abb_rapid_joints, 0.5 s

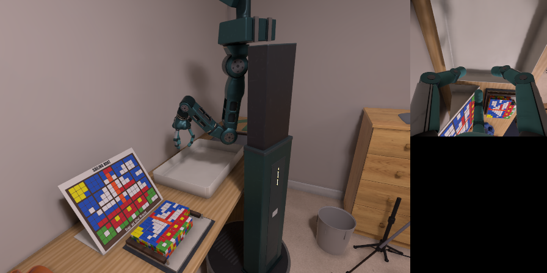R joints -56 1 139 -36 -112 -137, 284 206 991, 1 9 -100, -99 13 1, 56, tips 0 -36 152, 31 18 152, -31 18 152. Torso joints 747. Base. Camera -584 768 1443, 71 -60 -38, -66 -75 -7
MoveAbsJ [-55.7,1.4,139.4,-35.7,-112.1,-137.0], vmax, fine, tool0;
g_MoveTo 55.5;
Set_thumb [0.0,-36.1,151.9];
Set_index [31.4,18.1,152.5];
Set_middle [-31.1,17.9,152.2];
Set_torso [746.8];
Set_base [0.0,0.0,0.0];

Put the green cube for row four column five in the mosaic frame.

MoveAbsJ [-23.1,9.1,141.9,-22.6,-112.1,-154.2], vmax, fine, tool0;
g_MoveTo 55.4;
Set_thumb [0.0,-35.8,151.9];
Set_index [31.3,18.5,152.4];
Set_middle [-30.4,17.7,152.1];
